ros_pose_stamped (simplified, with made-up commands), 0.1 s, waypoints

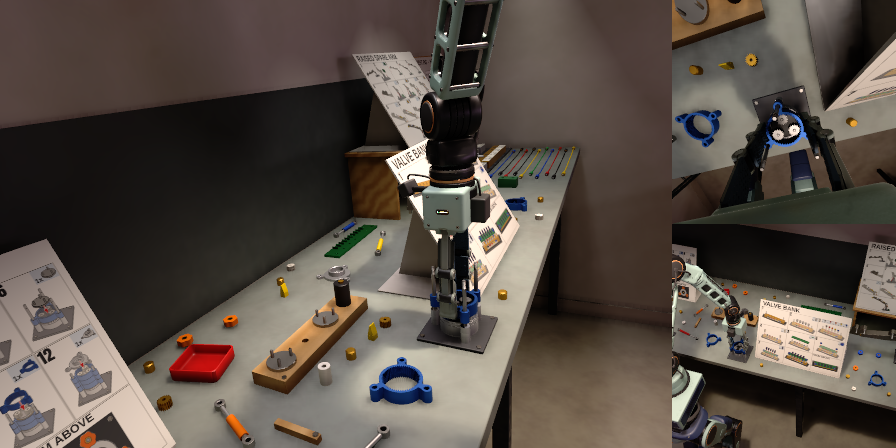R 365 -145 64, 1 1 -100, -2 -100 -1, 58. Base. Camera 181 474 411, 50 -80 -31, -86 -49 -12
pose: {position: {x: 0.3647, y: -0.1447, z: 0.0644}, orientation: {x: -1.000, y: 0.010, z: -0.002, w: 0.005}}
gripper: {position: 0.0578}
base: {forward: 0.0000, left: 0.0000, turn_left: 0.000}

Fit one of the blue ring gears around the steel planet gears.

pose: {position: {x: 0.3647, y: -0.1447, z: 0.0584}, orientation: {x: -1.000, y: 0.010, z: -0.004, w: 0.005}}
gripper: {position: 0.0481}
base: {forward: -0.0001, left: 0.0000, turn_left: 0.000}
